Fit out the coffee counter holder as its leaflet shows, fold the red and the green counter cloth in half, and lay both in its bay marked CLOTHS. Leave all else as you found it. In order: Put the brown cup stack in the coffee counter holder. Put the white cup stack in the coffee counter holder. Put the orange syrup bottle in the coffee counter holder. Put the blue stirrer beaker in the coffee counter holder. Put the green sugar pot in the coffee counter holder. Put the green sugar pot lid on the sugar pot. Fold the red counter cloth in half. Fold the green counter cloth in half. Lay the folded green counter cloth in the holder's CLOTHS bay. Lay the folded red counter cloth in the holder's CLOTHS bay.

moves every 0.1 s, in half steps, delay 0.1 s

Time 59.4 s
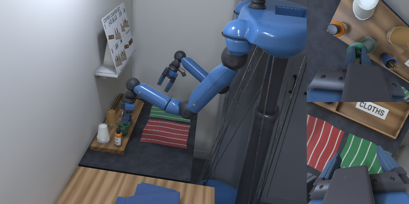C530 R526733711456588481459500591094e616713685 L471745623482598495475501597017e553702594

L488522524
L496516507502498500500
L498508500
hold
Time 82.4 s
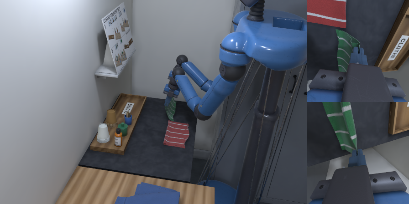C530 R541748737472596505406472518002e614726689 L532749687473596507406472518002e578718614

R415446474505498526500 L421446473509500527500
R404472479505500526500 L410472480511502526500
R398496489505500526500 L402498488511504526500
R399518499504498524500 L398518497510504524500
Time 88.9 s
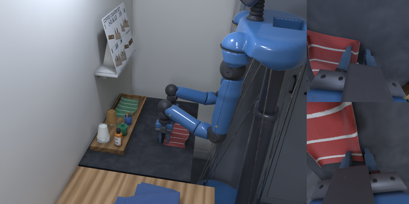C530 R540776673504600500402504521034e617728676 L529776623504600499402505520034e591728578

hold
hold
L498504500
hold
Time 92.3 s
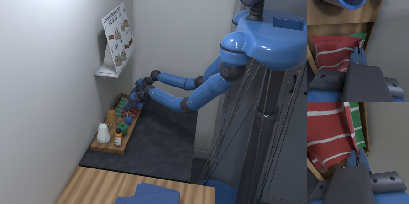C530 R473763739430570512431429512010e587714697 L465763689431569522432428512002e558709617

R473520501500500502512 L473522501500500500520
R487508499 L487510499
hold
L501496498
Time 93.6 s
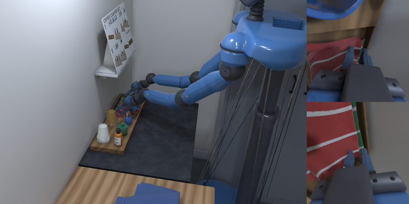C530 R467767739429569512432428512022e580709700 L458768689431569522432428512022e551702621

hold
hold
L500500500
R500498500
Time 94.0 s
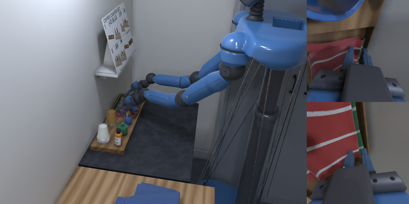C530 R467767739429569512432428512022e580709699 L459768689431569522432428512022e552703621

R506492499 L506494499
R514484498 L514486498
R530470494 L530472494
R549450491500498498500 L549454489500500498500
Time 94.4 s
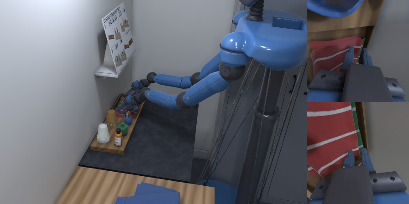C530 R469765739429569512432428512022e582711699 L460766689431569522432428512022e553705619

R572442490499498494500 L570448484499498494500
R588446490497500486500 L586448482497498488500
R598454489497500480500 L593454478493498481500
R601460491496500478500 L597460475492498477500
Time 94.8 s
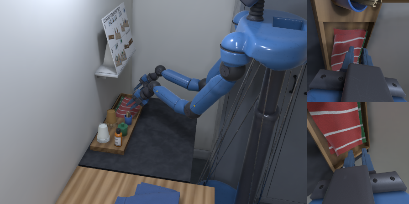C530 R486753737434575511427433513022e594719695 L477755685436574521427433513022e564715612

R601464493496500476540 L596464473492496477540
R604464494496500478540 L598464473491496480540
R602466494497500480540 L596466473489496482540
R596468496496500485540 L590468471490496486540
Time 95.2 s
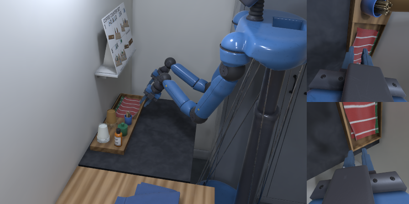C530 R509745735447584509417446514022e604723692 L498746679448584514417446515022e572719608

R576474497498500490540 L570474476492496492540
R549484500499498494540 L545484484495496495540
R525494500499498496540 L525494492497498497540
R508498500500500498534 L508498498498498499531
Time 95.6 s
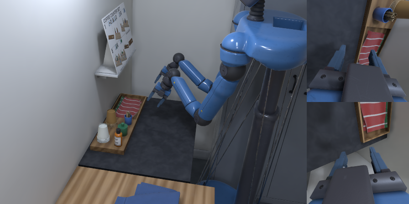C530 R523740735452587508414451515067e610725690 L512741675452587509414451515062e577721606

hold
L500500500500500498500
hold
hold
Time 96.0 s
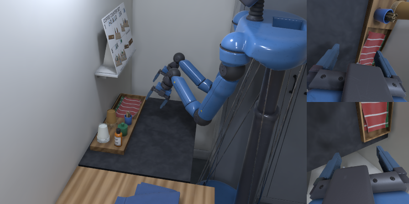C530 R524740734453588508414452515094e611725690 L513742674453588508413452515094e577721606

hold
hold
hold
hold
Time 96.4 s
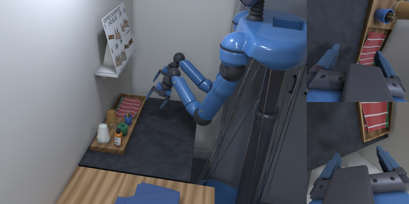C530 R524740734453588508414452515094e610725690 L513741674453588508413452515094e577721606

hold
hold
hold
hold
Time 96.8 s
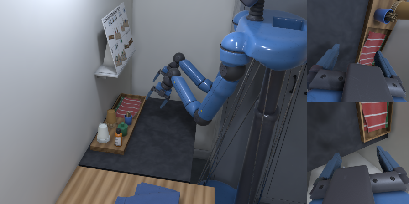C530 R524740734453588508414452515094e610725690 L513741674453588508413452515094e577721606

hold
hold
hold
R500500500
done
